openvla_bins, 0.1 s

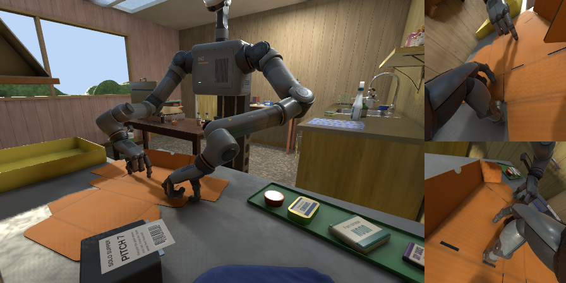R -285 121 744, -1 97 26, 90 12 -43, 47, tips 16 3 123, 27 89 125, 6 44 75, -13 41 66. L -99 179 597, -13 95 28, 99 13 1, 28, tips 17 -15 108, 27 -76 109, 6 -44 75, -13 -40 66. Base. Camera 339, 1 -96 -27

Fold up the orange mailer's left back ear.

128 128 128 128 128 128 140 128 128 128 128 128 128 128 128 128 128 128 128 128 125 128 128 128 128 65 128 128 128 128 128 128 128 128 128 128 128 128 128 128 128
